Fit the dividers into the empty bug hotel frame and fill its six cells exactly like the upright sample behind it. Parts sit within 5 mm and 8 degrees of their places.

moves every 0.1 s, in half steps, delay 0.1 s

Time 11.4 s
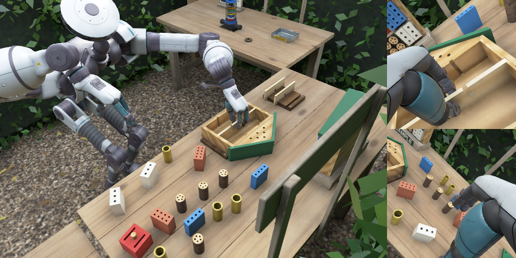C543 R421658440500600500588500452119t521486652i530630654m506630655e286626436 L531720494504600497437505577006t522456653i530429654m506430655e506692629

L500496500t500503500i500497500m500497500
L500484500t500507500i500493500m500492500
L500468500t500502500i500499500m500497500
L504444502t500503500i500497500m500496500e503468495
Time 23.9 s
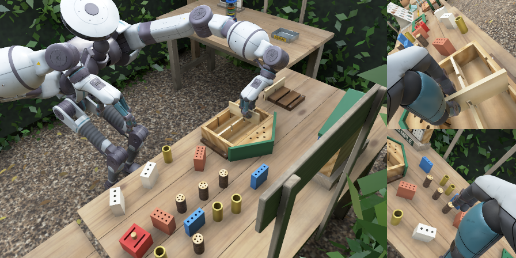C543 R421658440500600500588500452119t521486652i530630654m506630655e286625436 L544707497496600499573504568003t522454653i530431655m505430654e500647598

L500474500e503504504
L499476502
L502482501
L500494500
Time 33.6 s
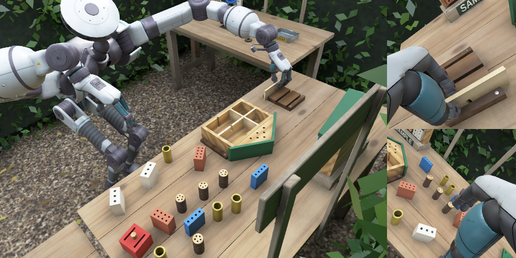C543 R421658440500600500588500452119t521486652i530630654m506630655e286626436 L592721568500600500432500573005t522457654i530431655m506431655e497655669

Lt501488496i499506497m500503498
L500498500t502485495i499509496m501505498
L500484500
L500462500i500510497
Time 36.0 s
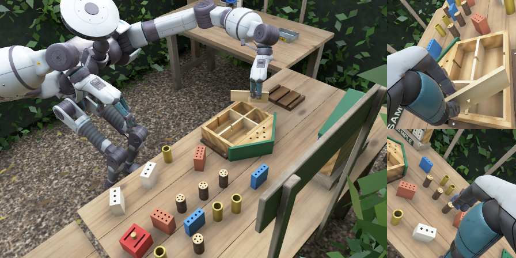C543 R421658440500600500588500452119t521486652i530630654m506630655e286625436 L552698514500600499527500596003t522455653i530431655m506431654e504653635

L452500433502540501500e502508421
L452500433500540500500e500504416
L452500433500538500500e497502414
L451496430500536500500e493504412
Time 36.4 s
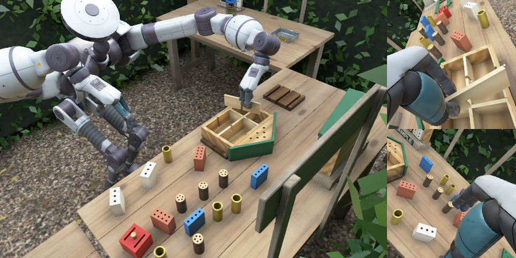C543 R421658440500600500588500452119t521486652i530630654m506630655e286625436 L540697498500600499557500582003t522455653i530431655m506431654e505655614

L449506431502534501500e490510410
L450514432502530501500e488512418
L463512443500518500500e489506441
L474526468500508500500e496510466
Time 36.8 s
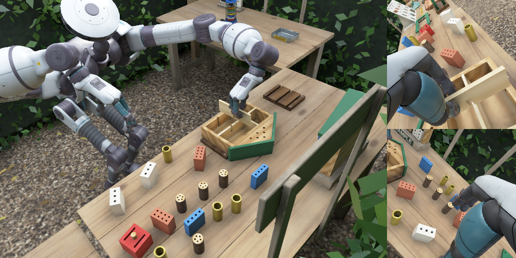C543 R421659440500600500588500452119t521486652i530630654m506630655e286625437 L531699485500600500572500569003t522455653i530431655m506431654e503656600

L489512487e499502490
hold
L502502501
hold
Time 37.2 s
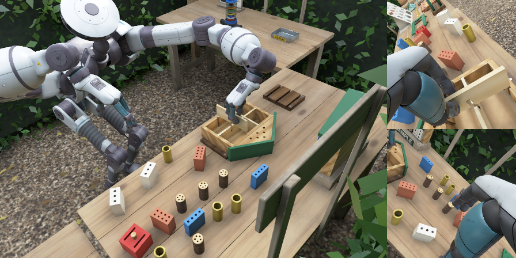C543 R421658440500600500588500452119t521486652i530630654m506630655e286626436 L529702483500600500573500568003t522455653i530431655m506431654e502657596

hold
L498502499500500504500
L499502497498500508500
L501504498
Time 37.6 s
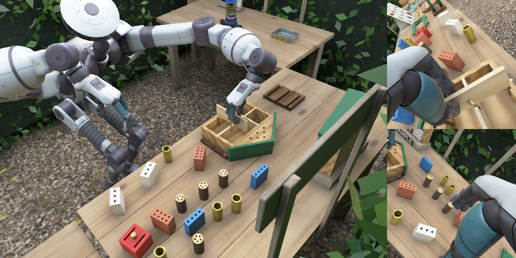C543 R421658440500600500588500452119t521486652i530630654m506630655e286625436 L528702483498600499573502568003t522455653i530431655m506431654e502658596

L501506498
L500510500
L500514500
L500514500
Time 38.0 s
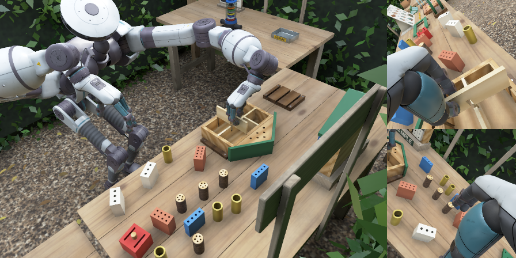C543 R421658440500600500588500452119t521486652i530630654m506630655e286626436 L529704482496600499573503568003t522455653i530431655m506431654e502660596

L500514500
L500514500
L500514500
L500510500
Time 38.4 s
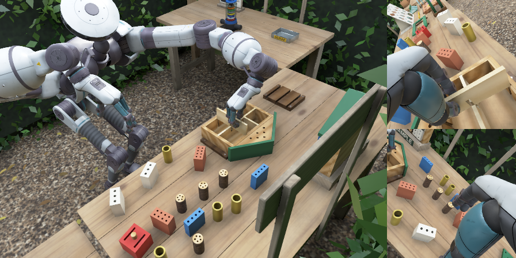C543 R421658440500600500588500452119t521486652i530630654m506630655e286626436 L529707482496600499573504568003t522455653i530432655m506431654e503662596

hold
hold
hold
L500510500
L500524500
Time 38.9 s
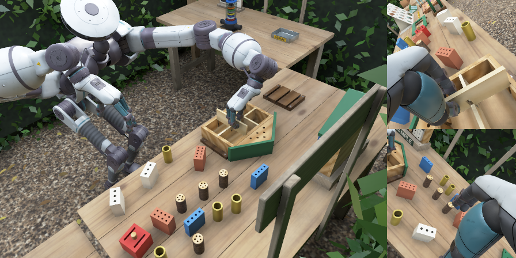C543 R421658440500600500588500452119t521486652i530630654m506630655e286626436 L529708482496600499573504568003t522455653i530432655m506431654e503662596

L500532500499500502500
L502532501e503512504
L502532501e503510499
L500532500e502512501
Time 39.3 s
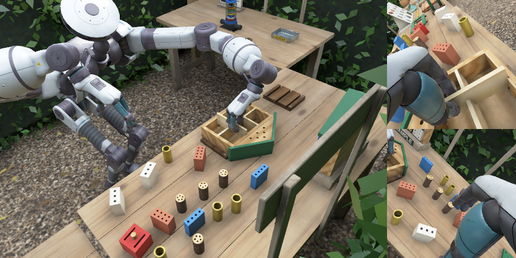C543 R421659440500600500588500452119t521486652i530630654m506630655e286626436 L529714482496600498573504568003t522455653i530432655m506431654e503665596

L498530499502500501500
L499528502
L500516500
hold
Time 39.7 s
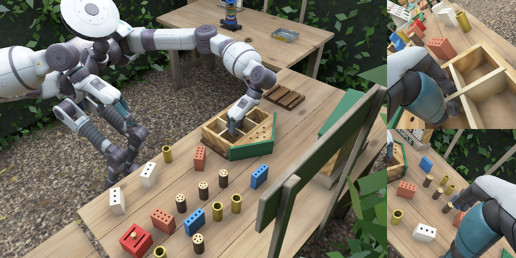C543 R421659440500600500588500452119t521486652i530630654m506630655e286626436 L529720482495600499573504568003t522455653i530432655m506431654e503668596

hold
hold
R506516497t500501501i500499501m500498500 Lt501490497i500507497m500504498
R515534494500498500500t500505501i500495501m500495500 L500498500t500497499i500502499m500501499
R524562490500494500500t500508501i500492501m500492500 Lt500501500i500499500m500499500
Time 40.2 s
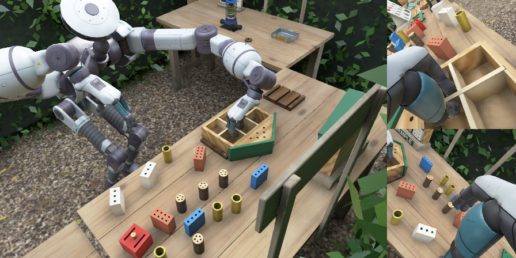C543 R422660439500600500588500452119t521487652i530628654m506629654e287626436 L528720482495600499573504568003t522455653i530431655m506431654e503668596

R533584486500490500500t500511501i500491500m500490500
R536598483500488500500t500511501i500495499m500489500 Lt500501500i500499500m500499500
R539600483500488500500i500497498m500489500 L500496500i500499500m500499500
R541602484500488500500i500496499m500489500 L500484500t500503500i500497500m500497500
